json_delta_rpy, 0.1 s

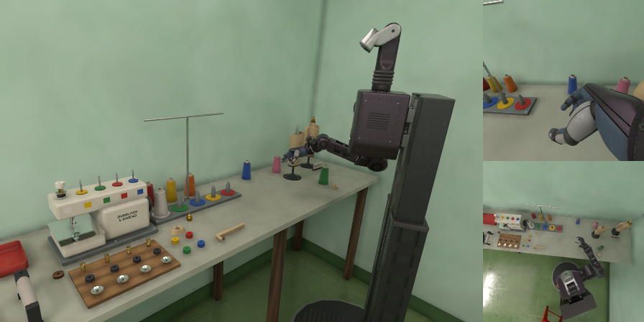R 401 -229 180, 43 55 -72, 79 -61 0, 23, tips 13 15 104, 13 64 105, 5 36 62, -8 34 56, -18 33 50. Base. Camera 107 1169 625, 34 -89 -30, -93 -37 5

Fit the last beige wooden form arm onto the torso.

{"arm": {"position": {"x": 10.1, "y": 19.2, "z": 3.6}, "rotation": {"roll": -3.5, "pitch": 1.9, "yaw": 6.1}}}
